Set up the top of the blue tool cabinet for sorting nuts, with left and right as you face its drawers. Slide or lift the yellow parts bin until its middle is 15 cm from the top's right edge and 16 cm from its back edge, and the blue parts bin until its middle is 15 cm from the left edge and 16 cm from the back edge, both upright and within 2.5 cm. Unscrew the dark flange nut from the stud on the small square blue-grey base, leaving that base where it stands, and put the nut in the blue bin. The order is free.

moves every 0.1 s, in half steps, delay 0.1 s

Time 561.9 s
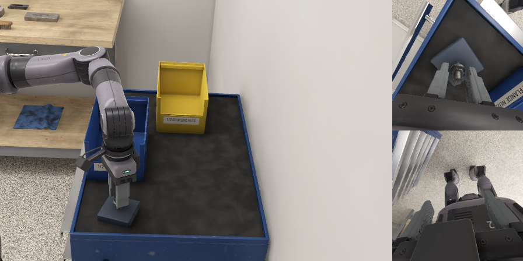C534 R377658475501600500431500428094e330622424 L469707477500600500473500596033e445654545

L500502500499618497500
L500500500501614498467e499502502
L500500500501604498500
L500500500500578500500
L500500500500500500500
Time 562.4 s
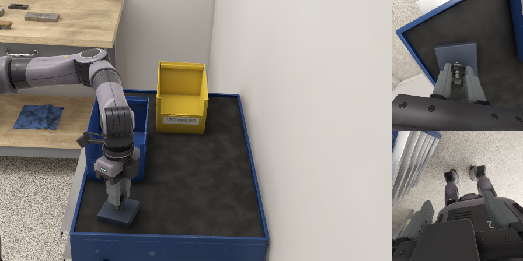C534 R377658475501600500431500428094e330622424 L469707477500600500564500577023e445656546

L500500500502422501500
L500504500499388502500e499490497
L500506500499382502500
L500506500499382502500
L500506500501380503500
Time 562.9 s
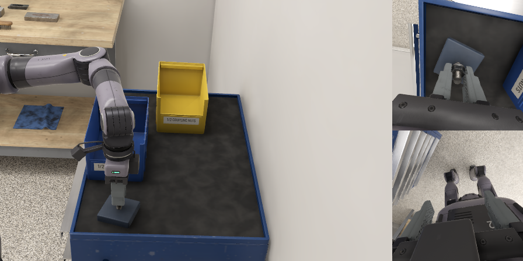C534 R377658475501600500431500428094e330622424 L469707477500600500477500597023e445654545

L500506500501380503500
L500508500500382500500
L500508500500382500500e497490501
L500508500499382502500
L500508500499382502500
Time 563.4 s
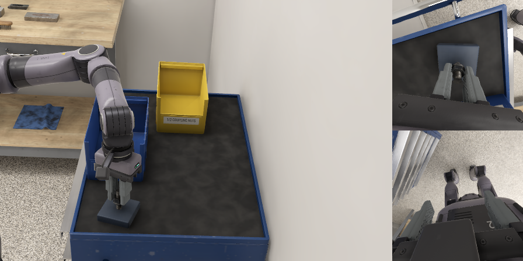C534 R377658475501600500431500428094e330623424 L469706477501600500402501521023e444652545

L500508500499382502500
L500508500501382503500
L500508500501380503500e497490496
L500508500501382503500
L500508500501382503500
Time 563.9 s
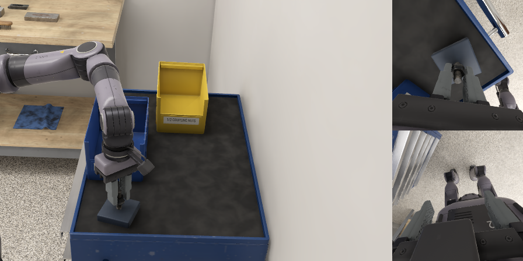C534 R377658475501600500431500428094e330622424 L468706477500600500439500421023e443650545

L500508500501382503500
L500508500500380500500
L500508500500382500500
L500508500501382503500e496488495
L500506500501380503500e496486495
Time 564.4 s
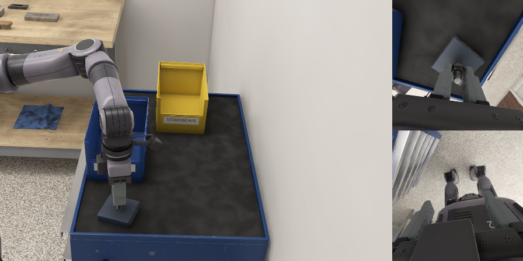C534 R377658475501600500431500428094e330623424 L468706477500600500544500410023e443647545

L500504500501384503510
L500504500499396502500
L500504500500416500500
L500504500502452501500
L500504500501484503500
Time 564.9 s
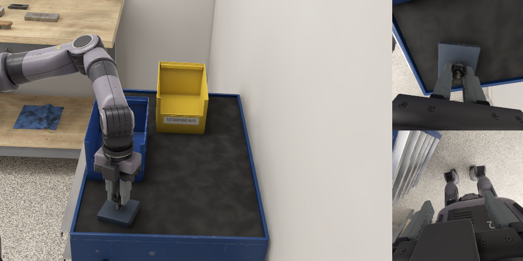C534 R377658475501600500431500428094e330622424 L469707477500600500596500472033e442646544

hold
hold
hold
hold
L500500500499550497500
L500500500499600497500
